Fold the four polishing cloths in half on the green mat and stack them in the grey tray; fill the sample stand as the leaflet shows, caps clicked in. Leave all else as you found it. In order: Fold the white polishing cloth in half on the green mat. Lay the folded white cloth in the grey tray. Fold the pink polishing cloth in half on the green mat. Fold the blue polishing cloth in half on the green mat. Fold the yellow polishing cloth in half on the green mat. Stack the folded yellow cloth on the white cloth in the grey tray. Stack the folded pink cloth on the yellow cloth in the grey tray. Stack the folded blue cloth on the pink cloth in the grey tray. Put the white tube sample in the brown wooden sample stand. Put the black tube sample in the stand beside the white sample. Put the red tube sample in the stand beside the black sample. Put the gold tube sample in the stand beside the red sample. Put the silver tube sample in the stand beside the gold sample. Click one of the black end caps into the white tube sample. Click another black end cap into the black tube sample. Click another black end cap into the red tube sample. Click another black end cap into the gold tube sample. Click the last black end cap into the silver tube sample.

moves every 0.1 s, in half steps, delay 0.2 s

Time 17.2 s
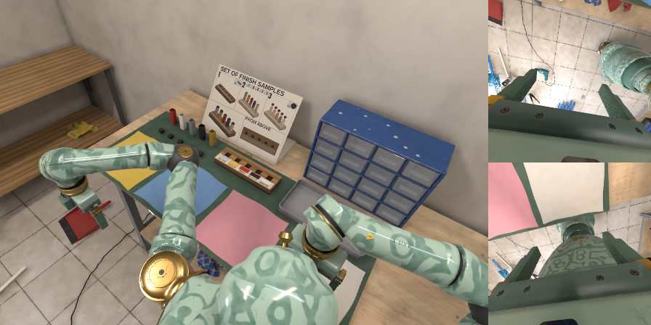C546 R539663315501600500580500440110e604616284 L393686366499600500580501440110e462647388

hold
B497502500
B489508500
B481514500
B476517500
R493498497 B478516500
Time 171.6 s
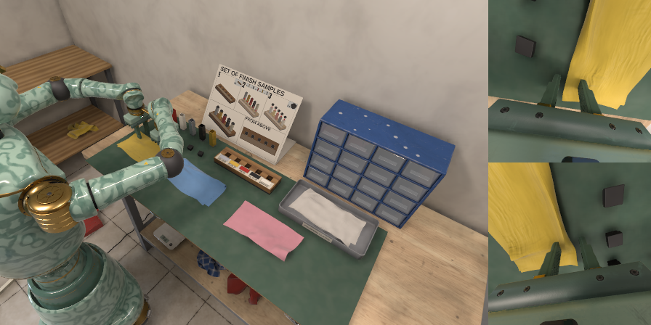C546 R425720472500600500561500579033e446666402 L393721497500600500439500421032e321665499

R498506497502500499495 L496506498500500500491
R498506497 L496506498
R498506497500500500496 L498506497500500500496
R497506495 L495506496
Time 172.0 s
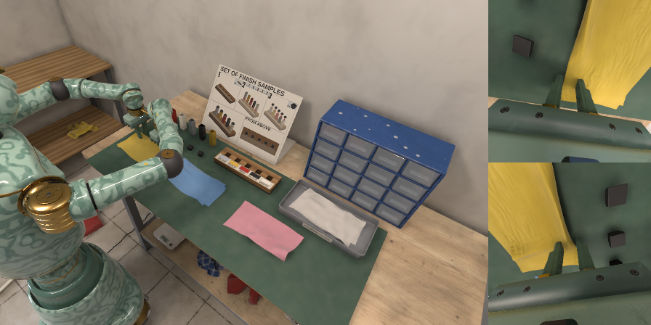C546 R425720471500600500561500579023e447666402 L392721496500600500439500421023e321665499

R497506495499500498495 L495506496500500500494
hold
R497506495500500500495 L496504493500500500495
R496506493
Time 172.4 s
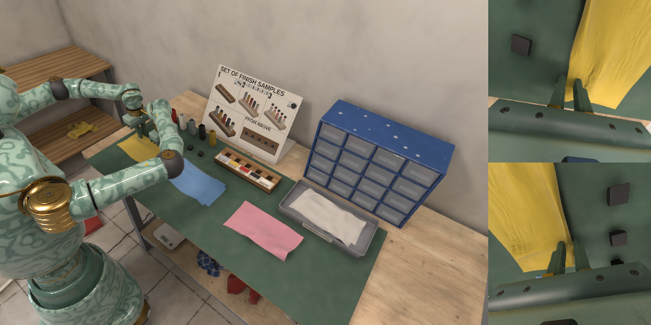C546 R424720471500600500561500579015e447666402 L392721496500600500439500421014e320665499

R496506493500500500496 L494506494500500500497
R493506493 L493506493
R493506493 L491506494
R495506491 L491506494
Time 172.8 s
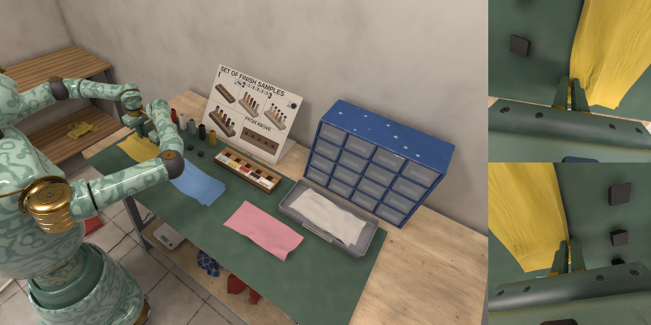C546 R424720470500600501561499579006e447666401 L392721495501600500439501421007e319665500

R495506491 L493504493
L493506493
R496504493
hold
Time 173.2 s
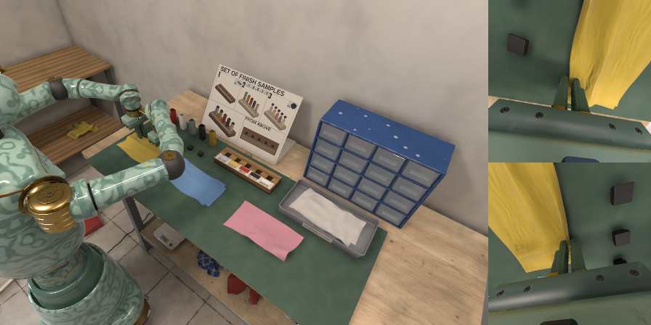C546 R423720470500600501562499579006e447666401 L391721495501600500439501421007e319666500

R497506495 L495504496
R497506495498500501490
hold
hold
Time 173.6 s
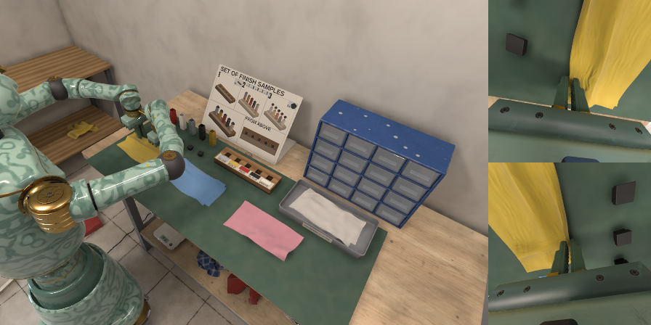C546 R423720469500600501562499579006e447666401 L391721494501600500439501421006e319665500

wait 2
L496504498499500503503
hold
L496504498498500501495
L496504498500500500495
